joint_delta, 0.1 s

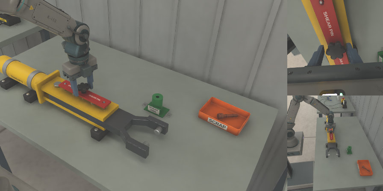R joints -30 25 -27 110 15 49 100, 520 67 148, 0 0 -100, 97 -25 0, 53. Torso joints 491. Base. Camera -62 -509 764, 68 38 -63, 51 -86 3

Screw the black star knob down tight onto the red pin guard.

R553491567498463497248500 B500500500
